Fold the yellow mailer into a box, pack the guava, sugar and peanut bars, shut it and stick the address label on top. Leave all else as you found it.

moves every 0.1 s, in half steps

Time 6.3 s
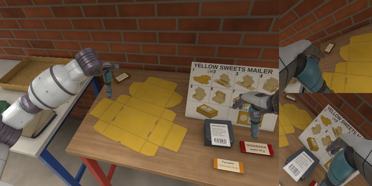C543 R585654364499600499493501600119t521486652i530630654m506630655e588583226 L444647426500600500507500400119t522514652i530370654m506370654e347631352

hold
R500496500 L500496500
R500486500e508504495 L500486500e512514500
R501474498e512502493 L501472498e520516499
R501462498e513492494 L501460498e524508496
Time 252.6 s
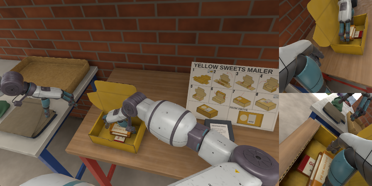C543 R450692389501599510405498531119t521482649i529632653m506635652e560632304 L378665406500600500411500455104t522515651i526369653m506411645e254595344

Lt500499500m503550444
Lm502521459
Lm501505482
Lm500501495
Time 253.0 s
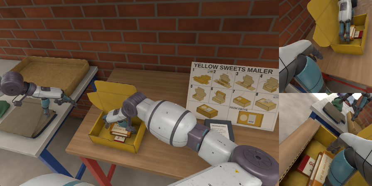C543 R450692389501599510405498531119t521482649i529632653m506635652e560632304 L378665406500600500411500455086t522514651i522370652m508446594e254595344

hold
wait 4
R500468500 Lt499492502i499509502
R500434500 Lt499489502i499512502
R501414498 Lt500487501i500510501
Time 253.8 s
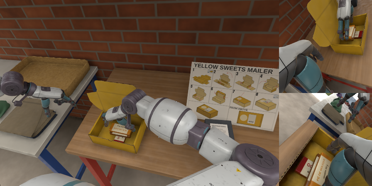C543 R450685389501599511405498531119t521482649i529632653m506635652e561629304 L378665407500600500411500455075t521508653i521379654m508446593e254595344

R500420493 Lt500488500i500507500
R502422489e514462504 Lt500489500i500507500
R504430486e514462500 Lt500489500i500509500
R504456491 Lt500489500i500510500
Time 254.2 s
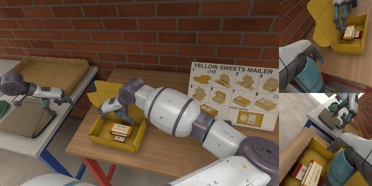C543 R450670387501599511405498531119t521482649i529632653m506635652e563622305 L378665406500600500411500455055t521493653i521389654m508446593e254595344

Lt500489500i500511500
R500502500 Lt500490500i500511500
Lt500491500i500511500
Lt500491500i501510500
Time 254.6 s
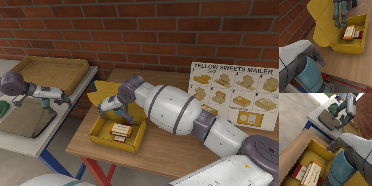C543 R451668387501599510405498531119t521482649i529632653m506635652e563621305 L378665407500600500411500455035t521480653i521403654m508446593e254595344

Lt500491500i501510500
Lt500491500i501511500
Lt500491500i501510500
R500500500 Lt500499500i500502500m500500499
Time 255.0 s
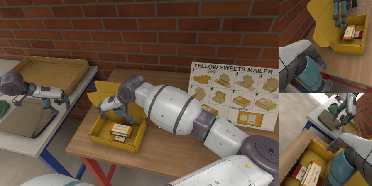C543 R451668387501599510405498531119t521482649i529632653m506635652e563621305 L378665406500600500411500455019t521470653i523415655m508446593e254595344

Lt501491498i501509498m500500497
Ri500503498 Lt500499500i500502500m500499500
Rt501500501i499502499m500488501 Li500499500m500500501
Rt500502502i496500500m500459493 Lt501493499i501506499m500500499
